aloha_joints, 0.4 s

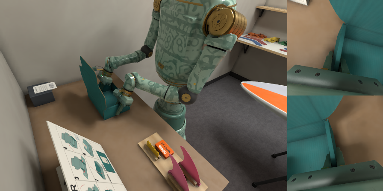R joints 11 7 -18 88 26 -73 26, 492 -163 803, 50 11 -86, 22 -97 0, 9. L joints 20 8 -52 88 20 -94 94, 436 66 807, 47 10 -88, 23 -97 2, 18. Torso joints 422. Base. Camera 585 665 1422, -36 -69 -62, -91 40 8
[0.344, 0.142, -0.902, 1.540, 0.353, -1.647, 1.649, 0.16, 0.195, 0.122, -0.320, 1.530, 0.459, -1.274, 0.454, 0.08, 0.422, 0.000, 0.000, 0.000]

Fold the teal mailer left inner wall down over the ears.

[0.343, 0.142, -0.908, 1.544, 0.338, -1.647, 1.655, 0.16, 0.193, 0.124, -0.321, 1.527, 0.453, -1.263, 0.452, 0.04, 0.422, 0.000, 0.000, 0.000]
